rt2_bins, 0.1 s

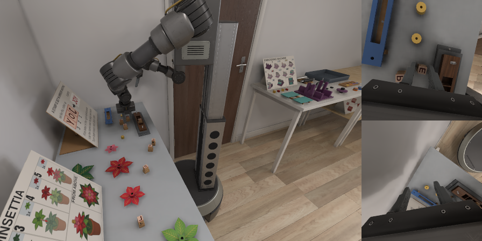R 406 -331 987, 30 -6 -95, -83 47 -29, 60. L 435 -109 832, 9 -34 -94, -96 -27 0, 32. Base. Camera 194 921 1441, -10 -84 -54, -99 11 1

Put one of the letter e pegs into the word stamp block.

0 128 128 128 128 128 128 116 128 128 128 128 128 128 255 128 128 128
